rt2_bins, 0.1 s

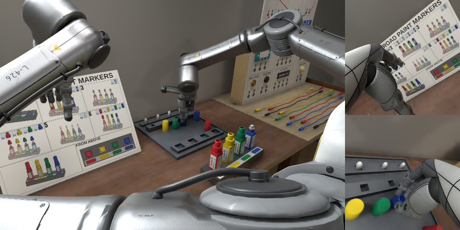R 769 -269 41, 0 0 -100, 70 -72 0, 10, tips 16 37 133, 26 63 135, 7 64 134, -11 44 65. L 635 228 274, 0 0 -100, -100 0 0, 104, tips 9 10 133, 25 -112 135, 7 -113 135, -11 -113 131. Base. Camera 41 371 530, 70 -56 -44, -61 -79 3

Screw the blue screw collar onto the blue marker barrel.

0 128 128 128 128 128 128 255 128 128 128 128 128 128 128 128 128 128 128 127 128 128 128 128 128 128 0 128 128 128 128 128 128 128 128 128 128 128 128 128 128 128
